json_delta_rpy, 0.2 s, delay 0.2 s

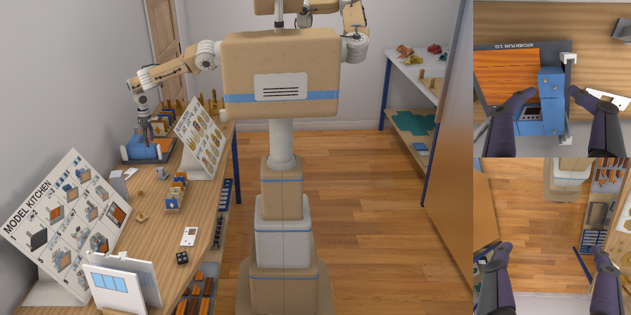R 391 -119 398, 0 0 -100, 0 100 0, 126, tips 0 -74 146, 0 74 147. L 241 664 109, 0 0 -100, -100 0 0, 52, tips 0 35 146, 0 -34 146. Base. Camera -1460 28 959, 87 10 -49, 8 -99 -7

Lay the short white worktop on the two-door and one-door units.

{"right": {"position": {"x": 0.4, "y": 0.1, "z": -0.1}}, "left": {"grip": 0.43, "thumb": {"thumb_x": 0.0, "thumb_y": 1.4, "thumb_z": 0.5}, "index": {"index_x": 0.0, "index_y": -1.5, "index_z": 0.6}}}
